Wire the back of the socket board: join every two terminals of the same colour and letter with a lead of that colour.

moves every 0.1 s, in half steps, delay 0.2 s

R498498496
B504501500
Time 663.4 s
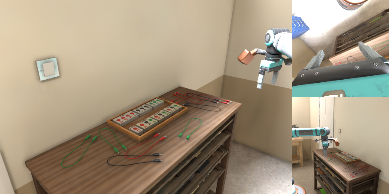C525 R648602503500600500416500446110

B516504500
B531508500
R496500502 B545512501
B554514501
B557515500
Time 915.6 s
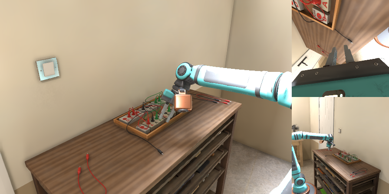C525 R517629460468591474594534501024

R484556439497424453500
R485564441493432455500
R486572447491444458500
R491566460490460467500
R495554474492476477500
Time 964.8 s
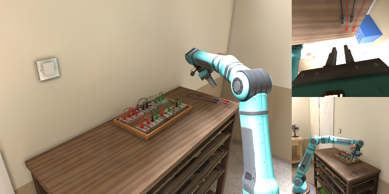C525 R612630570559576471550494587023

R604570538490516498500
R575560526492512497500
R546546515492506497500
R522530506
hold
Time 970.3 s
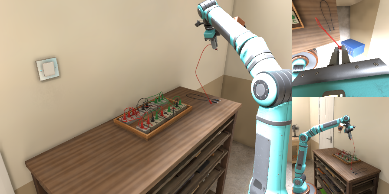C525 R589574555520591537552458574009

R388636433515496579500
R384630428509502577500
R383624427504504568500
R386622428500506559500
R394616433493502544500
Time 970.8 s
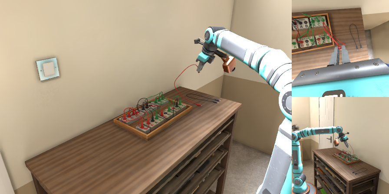C525 R568599543475586545566481573009

R406606440491498530500
R428586455489496516500
R451564469491496508500
R474542481493496503500
hold
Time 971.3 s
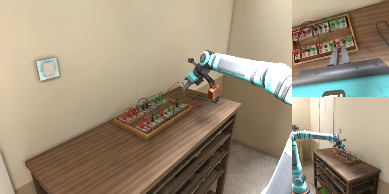C525 R548621532457581541568499573009

hold
hold
hold
hold
hold
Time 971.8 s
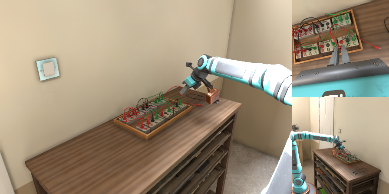C525 R548622531456581539567501574009

hold
R502500499
hold
hold
R501498497
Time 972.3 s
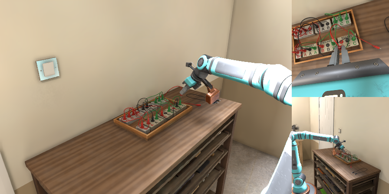C525 R548623531456581539567501574009

hold
hold
hold
hold
hold
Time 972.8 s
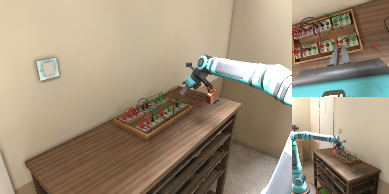C525 R548623531456581539568501574009

hold
hold
R500498500
R492502506
R481506517
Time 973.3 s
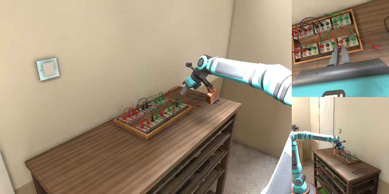C525 R548623531456581539568501574009

R464518533
R451530543503502501500
R451550543
R462564534
R479574518
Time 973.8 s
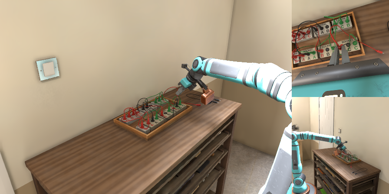C525 R541628538457581540568500573009

R490574507
R497560499
R501542497
R504522494
R507510491
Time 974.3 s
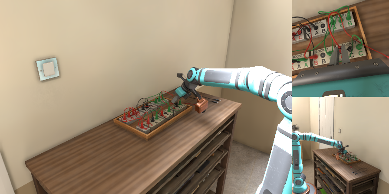C525 R538643540456580541568500573009

R507502491
hold
R501502497
R499508498
R499516498
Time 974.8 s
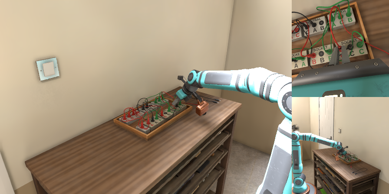C525 R539644539456580541568500573009

R501520497
R501526497
R501530497
R501526497
hold
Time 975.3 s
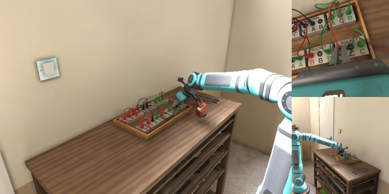C525 R539647539456579542568500573009

R499514498
R499502498
R499498498
R499496498
hold
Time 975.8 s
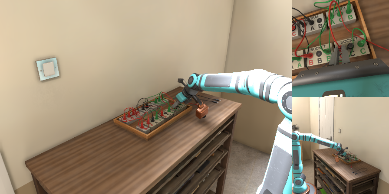C525 R539648539456580541568500573009

hold
hold
hold
hold
hold
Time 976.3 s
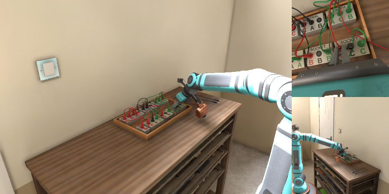C525 R539648539457581540568500573009

hold
hold
hold
hold
hold
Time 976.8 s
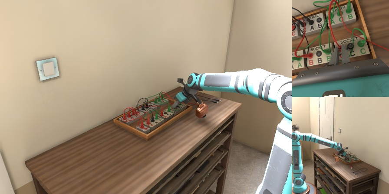C525 R539648539457581541568500573009

hold
hold
hold
hold
hold
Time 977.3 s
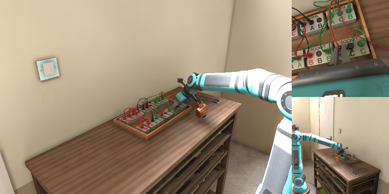C525 R539648539457581541568500573009

hold
R499496498501500502515
hold
hold
hold
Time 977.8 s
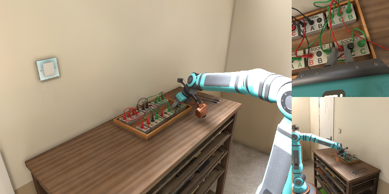C525 R538647539456580541568500573024

R503492497
R509478492499500498500
R519454483495496493500
R533424470484490483500
R545402467474480470500
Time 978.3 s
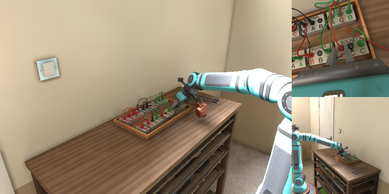C525 R540643538457582539567500574024

R555396481466470458500
R561408504465462450500
R567432528464454443500
R570452541467450438500
R572470549469448435500
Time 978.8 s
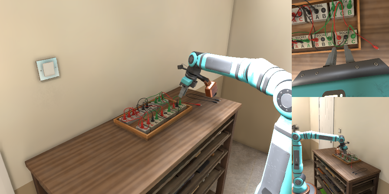C525 R551626536478596514551499586024

R571484554475446432500
R570498557481446432500
R570510557488446431500
R569524557494446431500
R565540559498444431500
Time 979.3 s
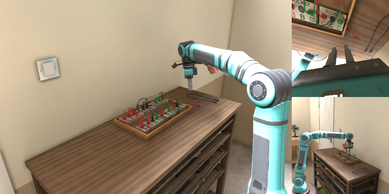C525 R565623548524597497514500599024

R564564562504444433500
R559582560508450438500
R548590549508460453500
R536584537507472471500
R522568521504484485500
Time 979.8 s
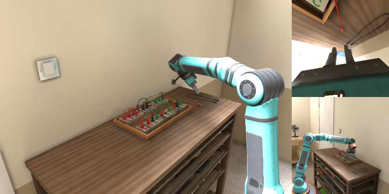C525 R578636560563577514477501597024

R511546510
R503524503
hold
hold
hold
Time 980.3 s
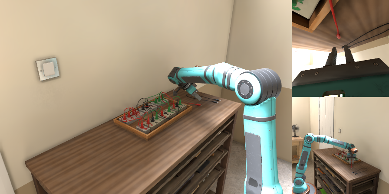C525 R581646563566572520470501595024

R499512498501502502500
R499526498500504504500
R499542498499504507500
R499546498499506507500
R499540498499504507500
R499528498
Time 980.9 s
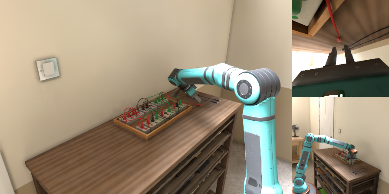C525 R581652564564574518472500596024

hold
hold
hold
hold
R499498498500500500476
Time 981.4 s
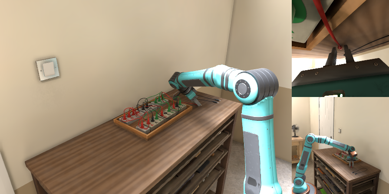C525 R581656564563576517473500596024

hold
hold
hold
R498486496503500503500
R496468495506500504500
R481434486515502513500
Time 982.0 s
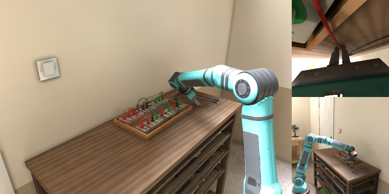C525 R581656564563576517473500596010

R459400472526504524500
R435378456536510539500
R415374445541516554500
R402386440540522568500
R390404439537526575500
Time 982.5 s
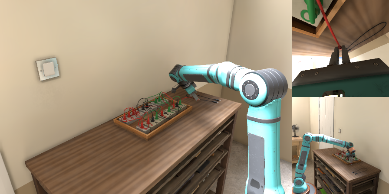C525 R573640559552581528479481596010

R384424435531530580500
R377444433523532582500
R372464431513536584500
R367478431504536585500
R358488429497538584500
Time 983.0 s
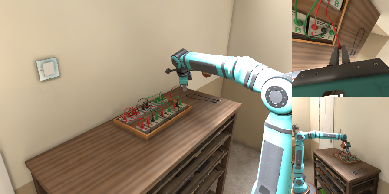C525 R547622544507590543522457588010

R350494426489536581500
R343496425484532574500
R339498426480524565500
R349498433482512549500
R366500443486502532500
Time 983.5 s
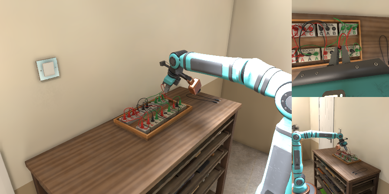C525 R516620529468585541561486578010

R396508456490494517500
R431514471
R462516484496494502500
R486510493
hold
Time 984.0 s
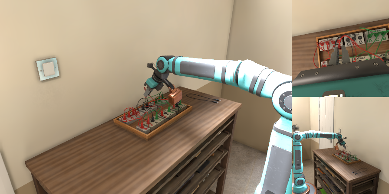C525 R495622521456583535562500579010

hold
hold
hold
hold
hold
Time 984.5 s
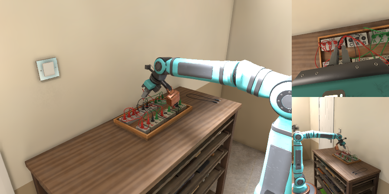C525 R494623520456583534561500579010

hold
hold
hold
R489502505
R472508512
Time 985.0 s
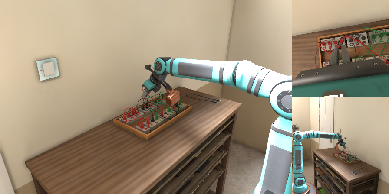C525 R494623520456583534561500579010

R449518524499500498500
R433528531497500497500
R435546531
R446562526
R467574514500500500500
